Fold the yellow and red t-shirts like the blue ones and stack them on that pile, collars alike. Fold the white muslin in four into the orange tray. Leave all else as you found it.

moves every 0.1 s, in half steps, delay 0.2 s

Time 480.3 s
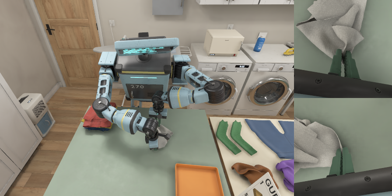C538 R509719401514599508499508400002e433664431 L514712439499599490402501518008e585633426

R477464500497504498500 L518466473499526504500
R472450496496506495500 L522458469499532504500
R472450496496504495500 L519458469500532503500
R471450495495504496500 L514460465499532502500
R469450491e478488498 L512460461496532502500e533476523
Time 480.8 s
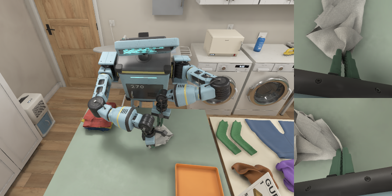C538 R504712400517598505497506400002e427661431 L517705434495599490407499536008e593630430

R469452491497502498500e467472500 L512460459496532502500
R469454491497502498500e464466500 L512460459497532500500
R467452490497502498500e466470502 L511458460497532500500
R469452491497502498500 L511458460498532503500
R470450490495502496500 L509458459498532503500
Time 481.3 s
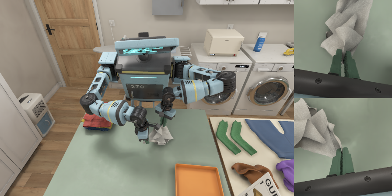C538 R496698398519598501495502400002e418655431 L521694424490599490422499562008e601625436

R469452491497502498500 L511460460496532502500
R467452490497502498500 L512460459496532502500
R470452490496502499500 L510458457496532502500
R476448489496502499500 L504454455494534501500
R480444490496500499500 L497450452494532501500
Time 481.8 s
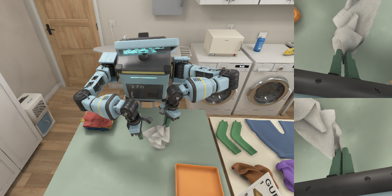C538 R488685396522597497493499400002e410649432 L523682413484598491444499583008e606623440

R481442488496500499500 L494448452494532501500
R481442485496500499500e493464502 L492448451494532501500e483484492
R483444487494500501500e495464504 L492448451492532501500e481482493
R483442487494500501500e495466504 L492446451492530501500e479484491
R484444488496500499500 L494448452493530502500e476488489
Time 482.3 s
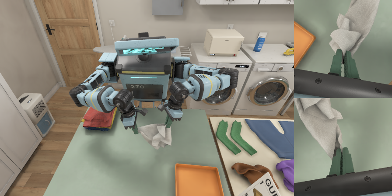C538 R482670392523597493493495400002e407642433 L523669400480598491471503596008e604621439

R483442487496500499500 L494448452494532501500
R483440487494502501500 L494446452494532501500
R484446488494502501500 L494452455493530502500
R491468493 L496472472494518501500
R497490498 L499490489
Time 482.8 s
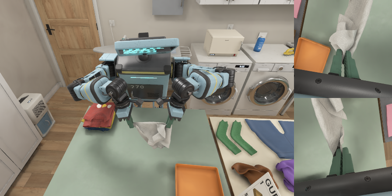C538 R478654389523597489492490401002e406633433 L521654387476597492500508600008e597617436

hold
hold
hold
hold
hold
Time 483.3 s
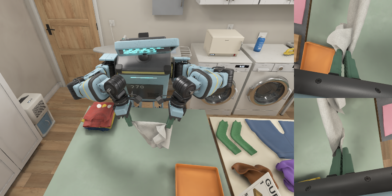C538 R477652388523597488492489401002e406631434 L521652385475597491505510599008e595617434

hold
hold
hold
hold
hold
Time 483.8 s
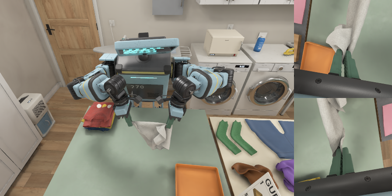C538 R477652388523597488492489401002e406631434 L521652385475597491505510599008e595617435

hold
hold
hold
hold
hold
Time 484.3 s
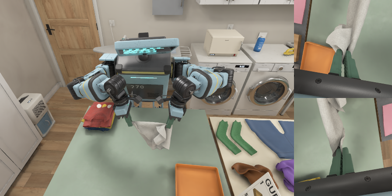C538 R477652388523597488492489401002e406631434 L521652385475597491505510599008e595617435

hold
hold
hold
hold
hold
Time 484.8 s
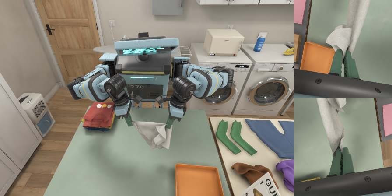C538 R477652388523597488492489401002e406631434 L521652385475597491505510599008e595617435

hold
R501528506 L501528506
R501556511 L501558511
R501568516 L502568517e519524502
R501560521 L501560521e521518506
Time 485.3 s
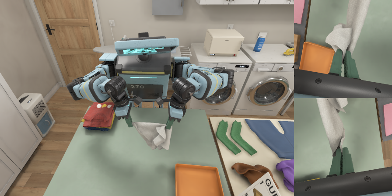C538 R477656389523597488492489401002e405632434 L521656386475597491505510599008e596618434

R504556534501498498500 L502556534502500501500e521520506
R504556544504498498500 L504558544504502501500e522522507
R505558552 L505558552
R506558555 L504558556
R506558558503500500500e476528512 L505556559503500500500
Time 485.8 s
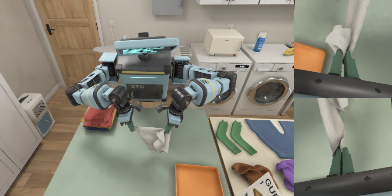C538 R478672398524597489493491401002e400642435 L521672394475597493506509599008e602624436

R505556559 L506556558
R506556558503500500500 L506558558503500500500
R506558558 L506558558
R506558558503500500500 L505558559503502500500e515516509
R506556558506500499500 L503556558506502499500
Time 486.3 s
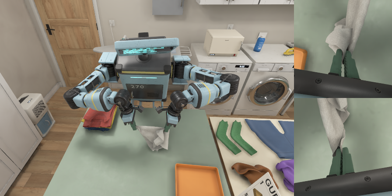C538 R479688413524597491492493401002e394650438 L523688410476597494506507600008e608630439

R506556558 L503556558
R506558558506500499500 L506558558504500501500
R506556555506500499500 L507554553506502499500
R505550546506500499500 L505550546506502499500
R502540540e499520507 L504546541506502499500
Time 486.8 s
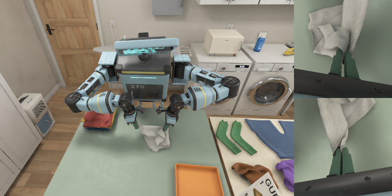C538 R480703429524597495492497400002e392660441 L524703425476597498507504600008e612637441

R503532535504500501500e499514504 L502542537
R504518531 L502534530503500500500
R502506524 L502524524
R500500513 L502514514
hold
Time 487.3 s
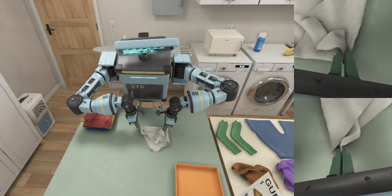C538 R481712438524597498492500400002e391666442 L524714435476597502508500600008e613643442

hold
hold
L500500500500500500515
hold
hold
hold
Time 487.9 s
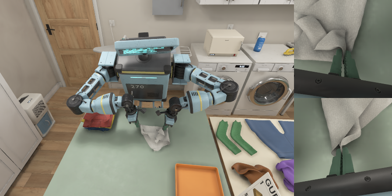C538 R481712439524597498492500400002e391666442 L525715436476597502508500600011e613644442

L503492500
L504478498
L506460495
L508442493e511466511
L503436480500508500508e501460506
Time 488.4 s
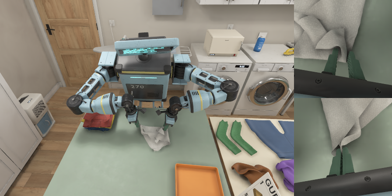C538 R481712439524597498492500400002e391666442 L525713436476597502508500600023e614643442

L493440459500520497500
R500500500 L483454447501528496510
L479478448501532493500
L475490450498534493503
L474496452499532494500
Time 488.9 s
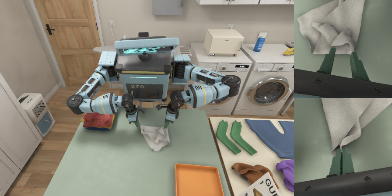C538 R481712439524597498492500400002e391666442 L524699428478597505520500598034e612635442

L474498452499532494504
L474498452498532493500
L474502452498532493500e445494470
L473512454498530493500e448500472
L471522455498528493503e445510473
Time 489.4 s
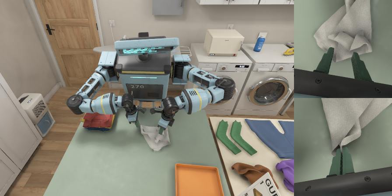C538 R481712440524597498492500400002e391666442 L518697415486599510549498587041e599634432

L470524457498528496500e446512476
L473534459498526496500
L477552467496524495500
L484552478497518498500
L493526489
